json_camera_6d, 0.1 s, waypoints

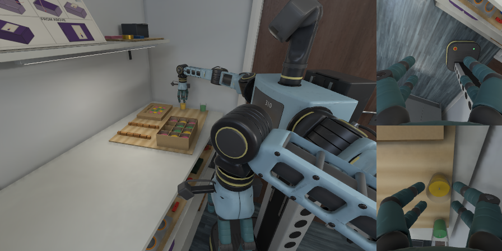R -39 -197 1328, 0 88 48, 25 -46 85, 44, tips 18 -30 132, 19 30 131, -19 30 131, -19 -30 131. L 74 203 351, 0 88 48, -8 -48 87, 76, tips 19 46 131, 19 -46 131, -19 -46 131, -19 46 131. Base. Camera 555, 1 -88 -48
{"right": {"position": [-0.039, -0.197, 1.328], "rotation": [-0.968, -0.124, 0.219, 0.251, -0.465, 0.849], "gripper": 0.044, "thumb": [0.018, -0.030, 0.132], "index": [0.019, 0.030, 0.131], "middle": [-0.019, 0.030, 0.131], "ring": [-0.019, -0.030, 0.131]}, "left": {"position": [0.074, 0.203, 0.351], "rotation": [-0.997, 0.035, -0.071, -0.079, -0.479, 0.874], "gripper": 0.076, "thumb": [0.019, 0.046, 0.131], "index": [0.019, -0.046, 0.131], "middle": [-0.019, -0.046, 0.131], "ring": [-0.019, 0.046, 0.131]}, "base": [0.000, 0.000, 0.000]}

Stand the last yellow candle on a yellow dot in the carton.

{"right": {"position": [-0.040, -0.190, 1.331], "rotation": [-0.968, -0.124, 0.220, 0.252, -0.465, 0.848], "gripper": 0.044, "thumb": [0.018, -0.031, 0.132], "index": [0.019, 0.030, 0.131], "middle": [-0.019, 0.029, 0.131], "ring": [-0.019, -0.030, 0.131]}, "left": {"position": [0.073, 0.203, 0.351], "rotation": [-0.997, 0.035, -0.071, -0.079, -0.480, 0.874], "gripper": 0.076, "thumb": [0.019, 0.046, 0.131], "index": [0.019, -0.047, 0.132], "middle": [-0.019, -0.047, 0.132], "ring": [-0.019, 0.047, 0.131]}, "base": [0.000, 0.000, 0.000]}
